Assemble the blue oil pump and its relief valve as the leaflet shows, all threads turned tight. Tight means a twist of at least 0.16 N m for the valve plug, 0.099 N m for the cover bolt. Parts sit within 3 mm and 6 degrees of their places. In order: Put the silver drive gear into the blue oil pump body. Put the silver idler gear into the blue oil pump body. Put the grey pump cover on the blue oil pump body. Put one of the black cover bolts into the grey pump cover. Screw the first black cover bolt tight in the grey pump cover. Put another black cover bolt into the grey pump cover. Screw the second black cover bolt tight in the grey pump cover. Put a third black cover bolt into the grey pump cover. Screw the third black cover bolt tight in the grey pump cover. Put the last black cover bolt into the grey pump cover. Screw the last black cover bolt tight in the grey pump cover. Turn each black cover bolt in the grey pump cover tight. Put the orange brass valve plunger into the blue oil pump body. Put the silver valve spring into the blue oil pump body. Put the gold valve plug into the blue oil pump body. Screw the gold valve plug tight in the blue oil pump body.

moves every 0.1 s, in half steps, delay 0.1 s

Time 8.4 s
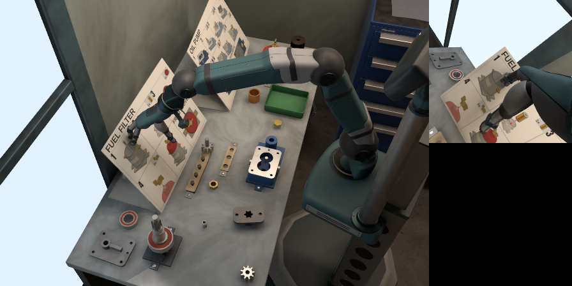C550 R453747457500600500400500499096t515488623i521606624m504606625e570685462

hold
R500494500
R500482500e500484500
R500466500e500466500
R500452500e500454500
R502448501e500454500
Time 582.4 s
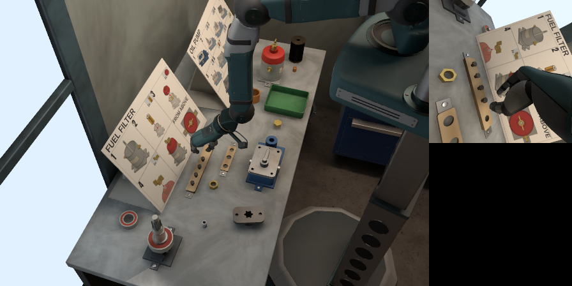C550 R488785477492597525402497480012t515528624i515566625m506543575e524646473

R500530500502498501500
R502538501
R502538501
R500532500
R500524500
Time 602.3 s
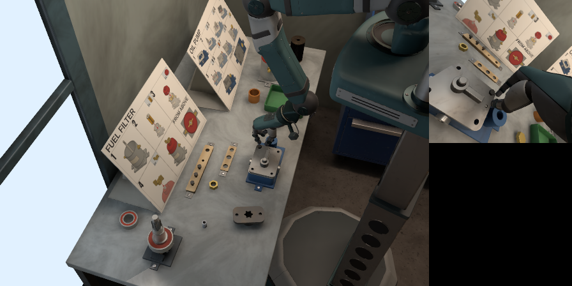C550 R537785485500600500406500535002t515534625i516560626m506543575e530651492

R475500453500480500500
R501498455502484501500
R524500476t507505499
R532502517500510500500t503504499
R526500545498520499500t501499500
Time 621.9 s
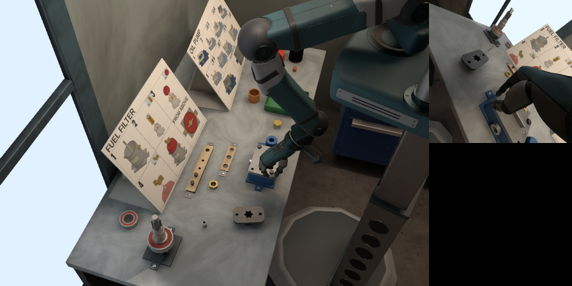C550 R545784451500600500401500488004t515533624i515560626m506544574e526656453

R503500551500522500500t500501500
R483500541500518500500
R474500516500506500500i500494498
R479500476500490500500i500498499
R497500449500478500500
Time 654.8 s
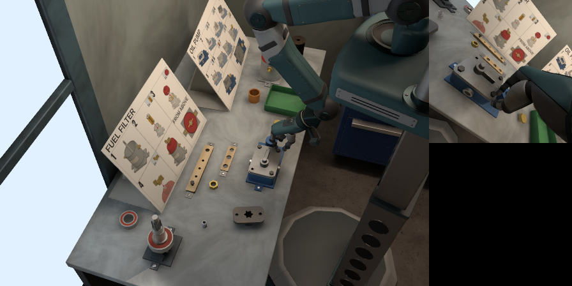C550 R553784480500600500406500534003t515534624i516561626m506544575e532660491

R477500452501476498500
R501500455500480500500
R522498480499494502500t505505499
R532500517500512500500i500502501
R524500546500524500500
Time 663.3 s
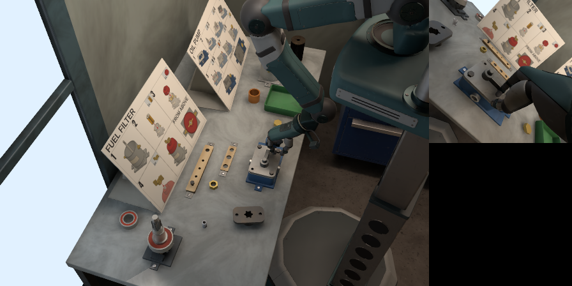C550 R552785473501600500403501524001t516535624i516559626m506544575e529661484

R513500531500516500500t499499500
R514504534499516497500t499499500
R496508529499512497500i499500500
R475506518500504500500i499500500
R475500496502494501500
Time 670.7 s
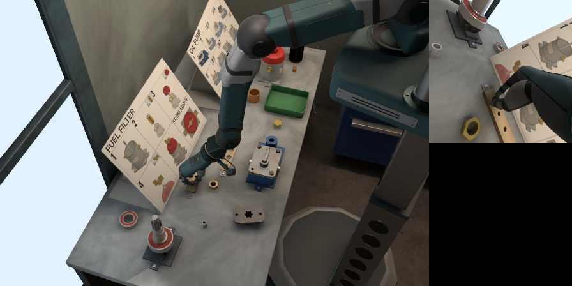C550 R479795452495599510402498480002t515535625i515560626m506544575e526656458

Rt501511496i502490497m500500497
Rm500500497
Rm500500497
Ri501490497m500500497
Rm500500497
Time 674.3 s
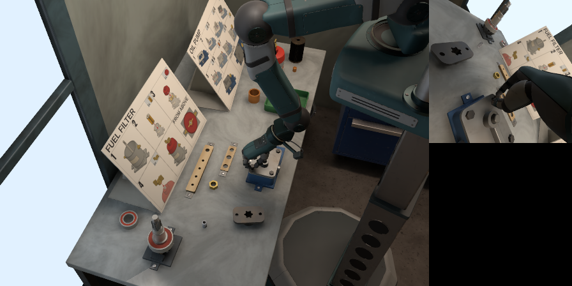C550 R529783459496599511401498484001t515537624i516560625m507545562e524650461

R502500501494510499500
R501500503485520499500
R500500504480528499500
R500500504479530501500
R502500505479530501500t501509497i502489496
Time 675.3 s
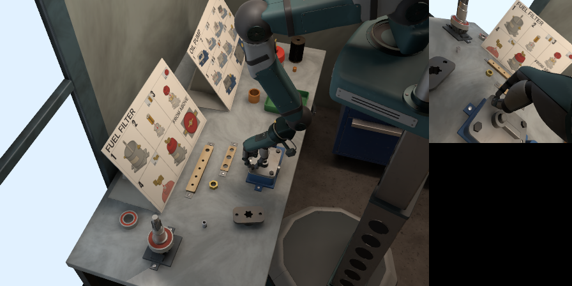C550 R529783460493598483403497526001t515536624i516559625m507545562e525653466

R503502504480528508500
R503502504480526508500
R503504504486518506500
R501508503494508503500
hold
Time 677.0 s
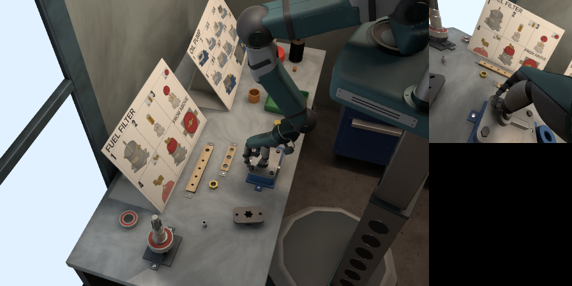C550 R529785460485595474409497541004t515534624i516561625m507545562e526657468

R496498503522474493500
R498498504522474493500i500499500
R497498505521472490500t500501500
R498498504521472490500t500499500m500500502
R498498504517476493500i500501500m500500504
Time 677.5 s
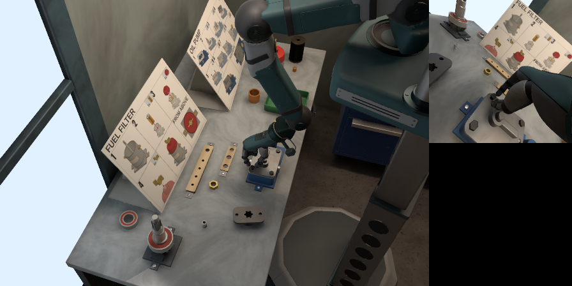C550 R529784462496599491402497518003t515534624i516560625m507545562e525652467

R499498502513482496500m500499508
R490500502506490497500m500499504
R485500499503496499500m500498505
R489500487500494500500m500499504
R498500474500492500500m500499504
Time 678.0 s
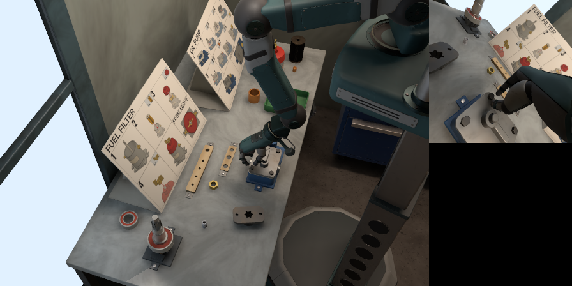C550 R527784463500600500400500504004t515533624i516561625m507543570e524649466

R499498468500490500500t501500500
R499498468500490500500m500501502
R512500477500492500500
R529500492500498500500t502504499
R526500511500504500500t501502500
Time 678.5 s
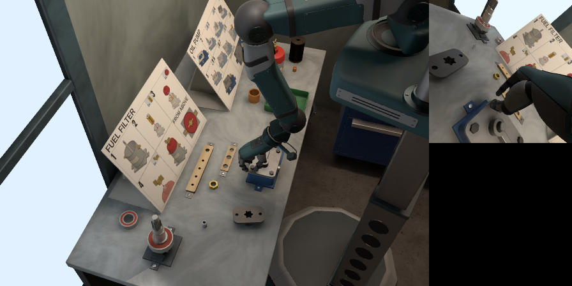C550 R528784456500600501400500496005t515532624i516561625m507544574e524650460

R509500525500510500500
R501500532500512500500t499500500i499500500
R502502535500512500500
R489502526500508500500i499495499
R475502509t498497501i500495499
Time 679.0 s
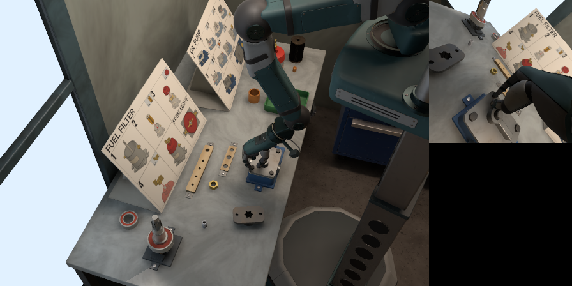C550 R530784462500600500400500504002t517536623i515563626m507544574e524650466

R479500489500496500500t498496501i500499500
R491500475500490500500
R498500470500488500500
R500498469500490500500t503502500
R514498478t504504499
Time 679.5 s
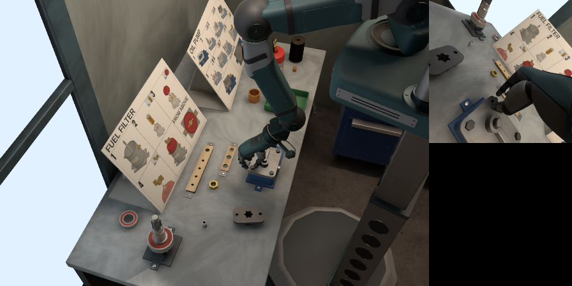C550 R527784458500600500400500498009t512529625i515561626m507544574e524649461

R527500491500498500500t503505499
R524500510500504500500t501501500
R509500525500508500500
R503500533500512500500
R507502535500512500500
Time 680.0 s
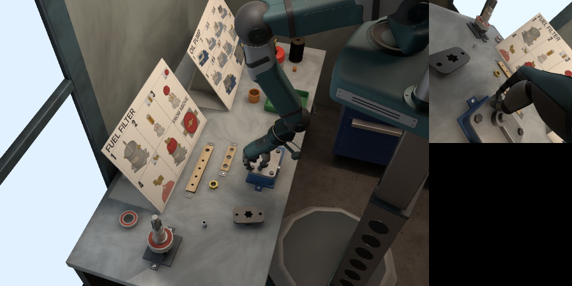C550 R530784459500600500400500500007t516532625i515565626m507544574e524650464

R508500524500508500500i500495499
Rt495497500i500495498
R505502503t494494501i500499499
Rt493492501
R501502503t495494501
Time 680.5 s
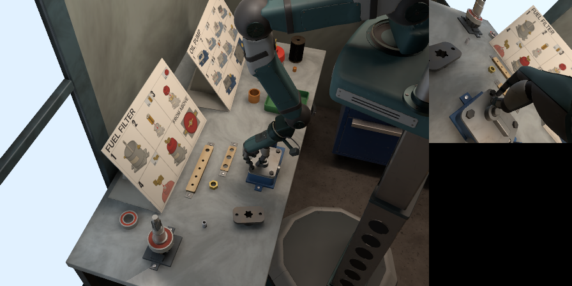C550 R531784463500600500400500505000t519538623i516560625m507544574e524650467

R487502504t496501500i501495499m500500499
R474502498t497510497i502486496m500500497
R476502472500490500500t501520492i504478491
R491500448500482500500t502518493m500500497
R512500455500484500500t504490503i499508503m499500502
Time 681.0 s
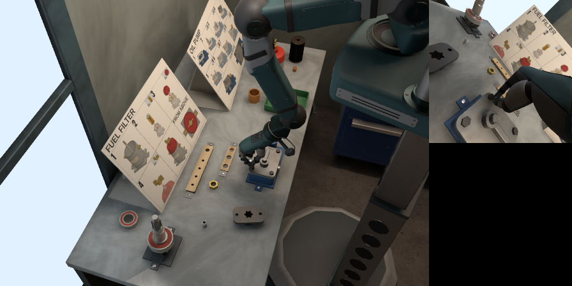C550 R527784461500600500400500503000t512542622i517552623m507544572e524649465

R531502480500494500500t509486505i497514505
R529502522500510500500t507482507i497514505m500500503
R517504554499520497500t506481507i498511504
R490508546498516499500t508478507i499511504
R468508517500504500500t506491502i499514505
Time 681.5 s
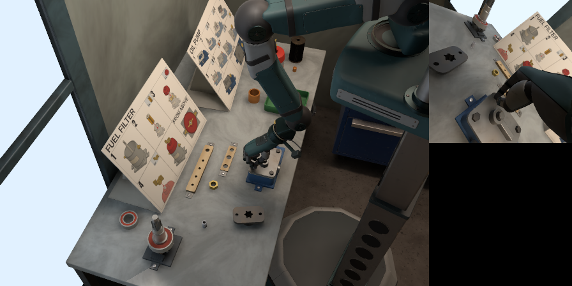C550 R531783462500600500400500504000t513538623i518548622m506544574e524649466

R474508475500490500500t501495501i498514504
R493500449500482500500t499501499i499503500
R515498458500486500500t500503499i499499499
R527498487t502506499
R523500525500510500500
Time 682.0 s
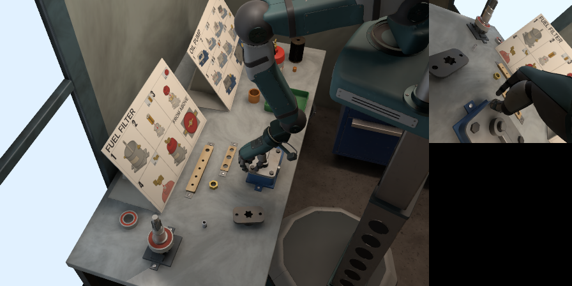C550 R529784456500600500400500496006t514532624i516561626m506544574e524650460

R509500552500518500500
R489502544500516500500
R477500518500506500500i500494499
R479500476500492500500t498498501i500498500
R491500448500482500500t499499500
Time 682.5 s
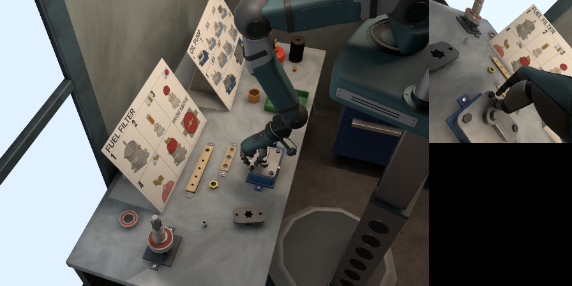C550 R528784463500600500400500505002t516535624i515561626m506544574e524649467

R511500456500484500500
R525500486500494500500t505504499
R525500526500510500500t502502500
R509500552500518500500
R489500544500514500500
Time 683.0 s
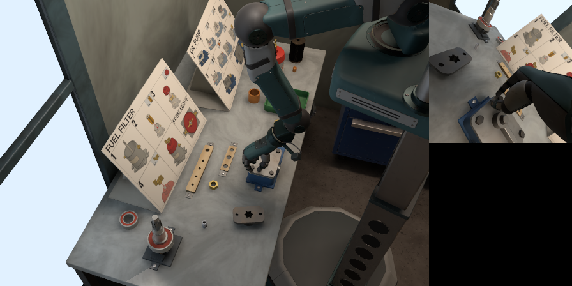C550 R530784458500600500400500498004t515533624i516562626m506544574e524650462

R476500517t499500500i500494498
R478500477500492500500i500498499
R490500450500482500500
R513500457500484500500i500501501
R526500484500494500500t505505499
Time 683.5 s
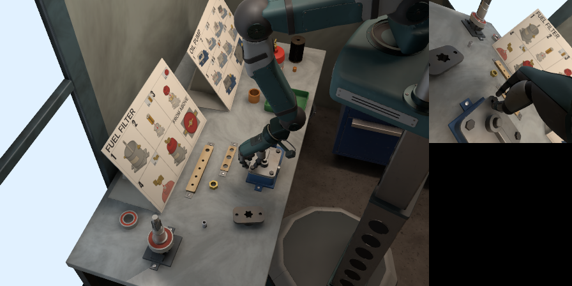C550 R527784457500600500400500497007t512530625i516559625m506544574e524649460

R526500525500510500500
R509500552500520500500t501501500
R487500543500516500500i500498499
R473502518500504500500i500493498
R476500476500490500500t498498501
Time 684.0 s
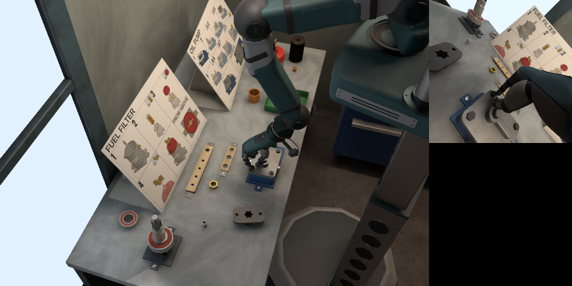C550 R529784463500600500400500505002t516535624i516561626m506544574e524649467

R493500449500482500500t499499500i500499500
R515500458500486500500
R528500485t505505499i500501500
R526500525500508500500
R510500550500518500500
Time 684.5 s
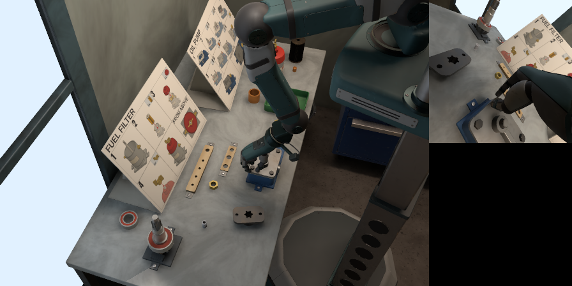C550 R530784457500600500400500497003t515534624i516560626m506544574e524650462

R487500543500516500500
R473500518500506500500i500493498
R476500476500492500500t498498500i500497499
R492500451500482500500t499499500i500499500
R513500457500484500500
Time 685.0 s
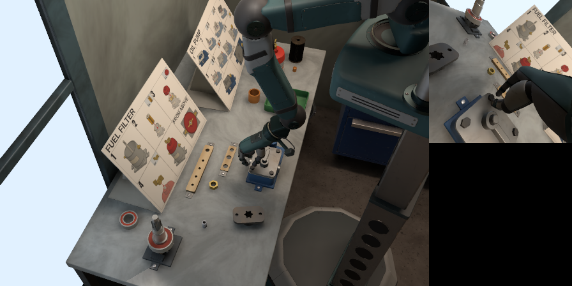C550 R527784460500600500400500501006t511531624i516559625m506544574e524649462

R528500485500494500500t505505500
R526500525500510500500
R509500552500518500500
R487500543500516500500
R475500518500506500500t499499500
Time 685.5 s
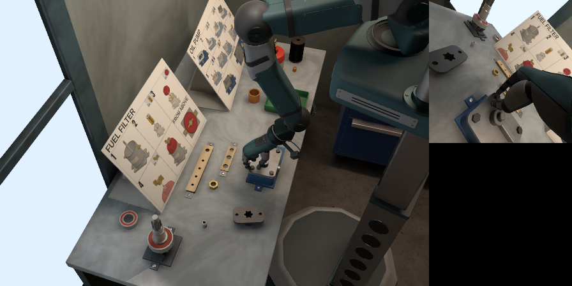C550 R530784460500600500400500502005t516534625i516566627m506544574e524650465

R476500476500492500500
R491500448500482500500t499499500
R513500457500484500500
R528500485500494500500t505505499
R527500525500508500500
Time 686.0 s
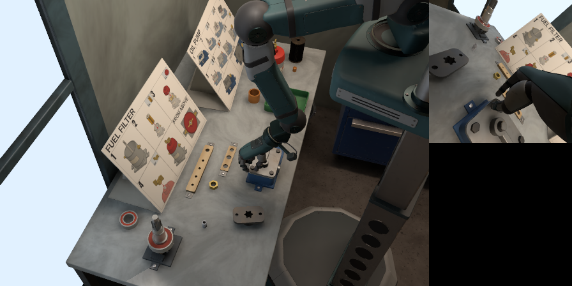C550 R529784456500600500400500496004t514532625i516560625m506544574e524650460

R509500552500518500500
R487500543500516500500
R475500518500506500500t499499500i500493498
R478500477500492500500
R490500450500482500500i500499500
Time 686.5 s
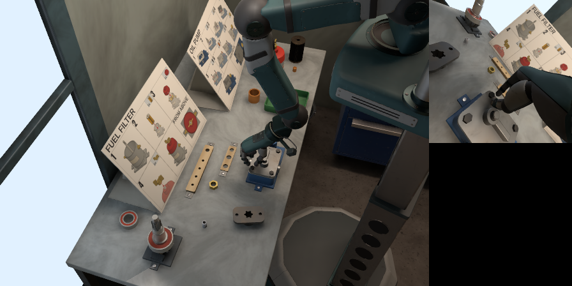C550 R527784463500600500400500504002t516534624i516559625m506544574e524649465

R513500457500484500500i500501500
R528500485500494500500t504505500
R526500525500510500500i500501500
R512500551499520502500
R507500544500516500500
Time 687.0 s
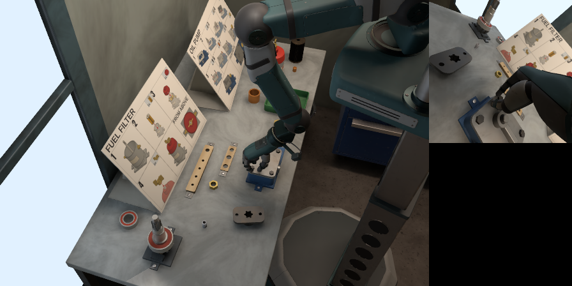C550 R530784458500600500400500498004t515534625i516562626m506544574e524650462

Ri500493499
Rt496495501
Rt495492501i500499500
R499502502t494491501
R486502502t493490501
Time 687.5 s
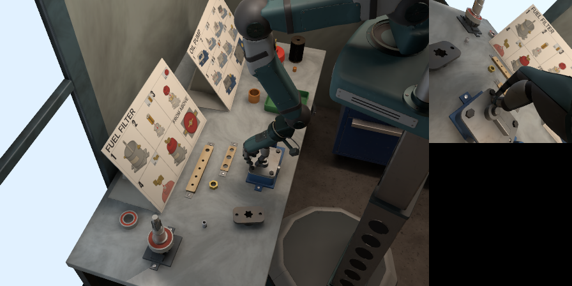C550 R531784463500600500400500505000t519540623i516559625m506544574e525650467

R472502497500498500500t493489502
R477502470500488500500t495491501
R491500448500482500500t500499500
R514500455500484500500t503504500
R531498484500494500500t505507500
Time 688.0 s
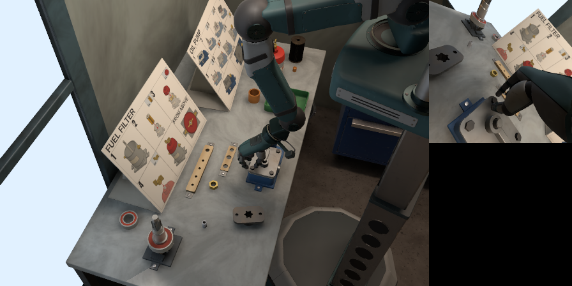C550 R527785457500600500400500497008t512528625i516559625m506544574e524649460

R527500525500510500500
R509500552500520500500t501502500
R487502543500516500500
R473502518500504500500
R478500477500490500500t498498500
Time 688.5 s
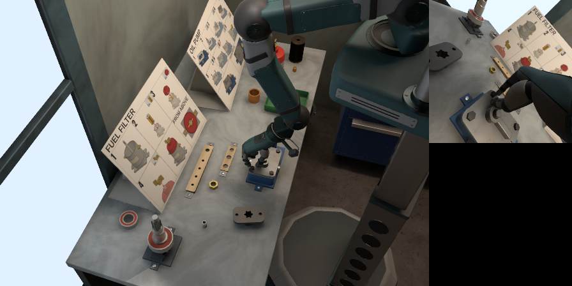C550 R529784463500600500400500505002t517536624i516561626m506544574e524650467

R492500451500482500500
R513500457500486500500
R526500484t505505499
R526500525500510500500
R512500551500518500500t501501500
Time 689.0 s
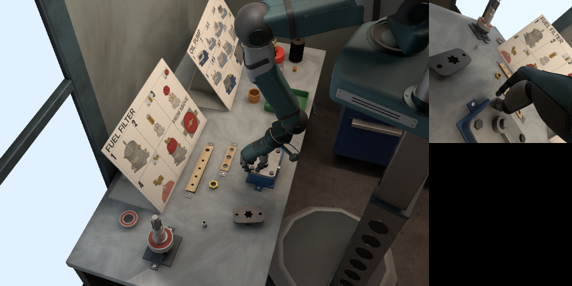C550 R530785456500600500400500496003t515534624i516560625m506544574e524651462

R487500543500514500500
R475500518i500493498
R478500491500496500500t498497500
R491500475500492500500t499499500i499500500
R497500467500488500500i500501501
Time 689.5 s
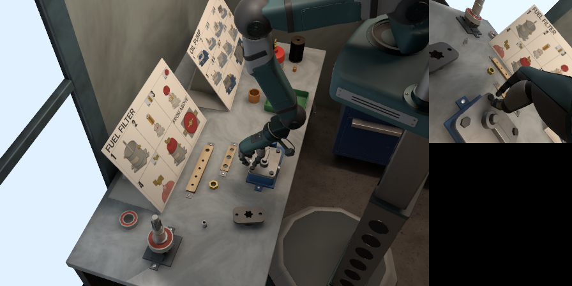C550 R527785462500600500400500503002t515534624i516559625m506544574e524649466

R499500468500490500500t504502500
R514500478500492500500t505505500
R527500491500498500500t504506499
R524500510500504500500t501502500
R511500526500510500500
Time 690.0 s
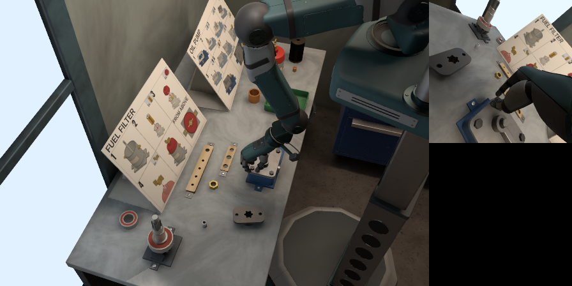C550 R530785456500600500400500496002t516535624i516560626m506544574e524650461

R503500533500512500500t499499500
R502500535500512500500
R489500526i500493498
R475500509i500493497
R478500491500496500500i500498499
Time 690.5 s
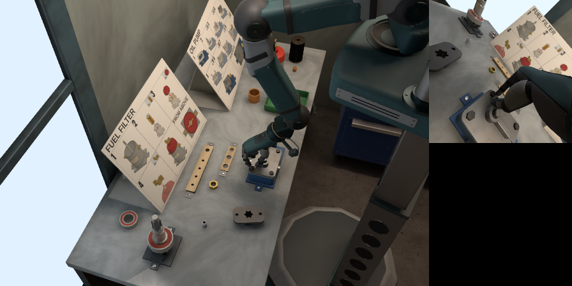C550 R529784463500600500400500504001t516535624i516560625m506544574e524650467

R491500475500492500500i500501500
R497500467500488500500
R499500468500488500500i500501501
R512500477t506504500
R527500491t504505499
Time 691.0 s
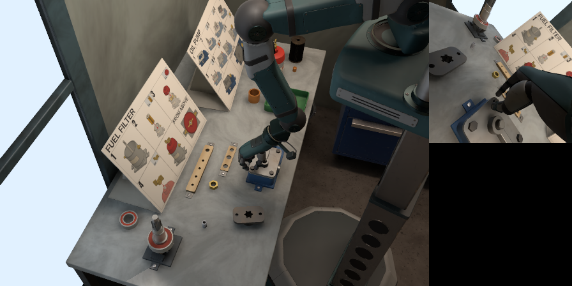C550 R527784457500600500400500497007t513530625i516559625m506544574e524649461

R526500511500504500500
R511500526500510500500t499500500
R503500533500512500500
R504504536501512498500
R491504527i499494498
